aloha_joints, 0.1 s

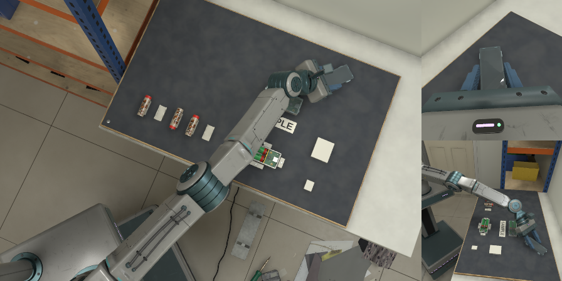R joints -15 83 27 29 104 -35 64, 910 238 35, 78 -8 -62, -9 -100 2, 46. Torso joints 490. Camera 397 20 1347, 9 16 -98, 89 -46 0
[-0.254, 1.446, 0.463, 0.503, 1.808, -0.617, 1.116, 0.42, 0.490]

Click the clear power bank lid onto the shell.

[-0.239, 1.349, 0.437, 0.636, 1.783, -0.630, 1.201, 0.32, 0.490]
